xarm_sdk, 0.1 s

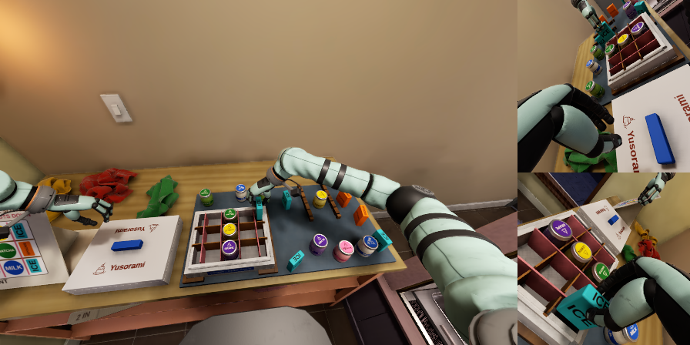R 459 -48 154, 0 1 -100, 1 100 1, 15, tips 13 24 104, 17 52 105, 4 53 105. L 410 416 203, 0 0 -100, -42 91 0, 15, tips 13 -25 104, 18 -53 106, 3 -54 105. Base. Camera 101 -7 646, 72 -8 -69, -10 -99 1
right.set_servo_cartesian([459.1, -48.1, 153.6, 179.5, 0.2, 179.5])
right.set_gripper_position(163)
right.move_thumb(12.6, 24.4, 104.1)
right.move_index(17.4, 52.0, 105.1)
right.move_middle(3.9, 52.8, 105.3)
left.set_servo_cartesian([410.3, 415.8, 203.4, -179.8, -0.2, -154.9])
left.set_gripper_position(163)
left.move_thumb(13.1, -25.5, 104.2)
left.move_index(17.7, -53.2, 105.8)
left.move_middle(2.9, -53.8, 104.8)
base.move(0.0, 0.0, 0.0)

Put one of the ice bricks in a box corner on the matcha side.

right.set_servo_cartesian([459.1, -47.8, 140.3, 179.5, 0.2, 179.6])
right.set_gripper_position(6)
right.move_thumb(14.7, 40.7, 99.0)
right.move_index(17.4, 42.0, 102.1)
right.move_middle(4.1, 48.3, 103.2)
left.set_servo_cartesian([410.4, 416.1, 203.2, -179.8, -0.2, -154.9])
left.set_gripper_position(161)
left.move_thumb(13.2, -24.7, 104.0)
left.move_index(17.6, -53.8, 105.6)
left.move_middle(2.3, -53.7, 105.1)
base.move(-0.1, 0.1, 0.0)
